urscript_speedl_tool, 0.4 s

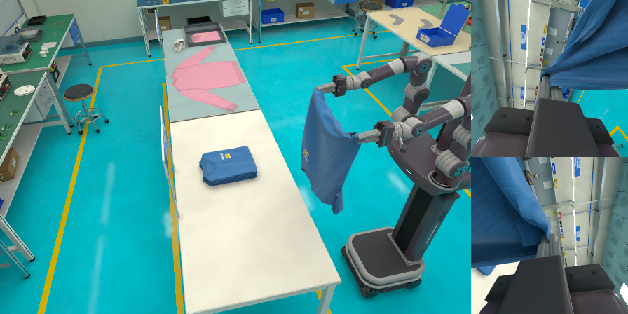R 365 821 1402, -98 8 -19, -8 -100 -1, 4. L 445 812 1010, -98 6 -19, 6 100 2, 7. Base. Camera 1536, -3 66 75, 100 4 0

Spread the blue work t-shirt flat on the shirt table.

speedl(in_tool([0.000, 0.000, 0.000, 0.00, 0.00, 0.00]), a=5) # right
rq_move(255) # right
speedl(in_tool([0.000, 0.000, 0.000, 0.00, 0.00, 0.00]), a=5) # left
rq_move(239) # left
set_base([0.000, 0.000, 0.000])
